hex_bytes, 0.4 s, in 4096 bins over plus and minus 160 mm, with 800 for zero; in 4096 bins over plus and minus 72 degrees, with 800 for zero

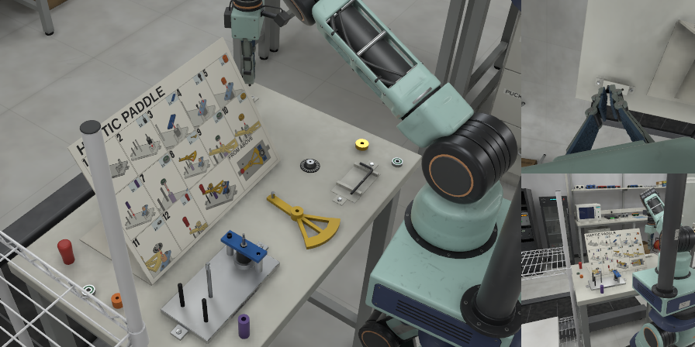R -28 913 1296, 0 100 1, -13 1 -99, 8. Base. Camera 1008, 0 69 72, 100 0 0

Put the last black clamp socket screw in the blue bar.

986AB94F28017F74E4FFF800800800
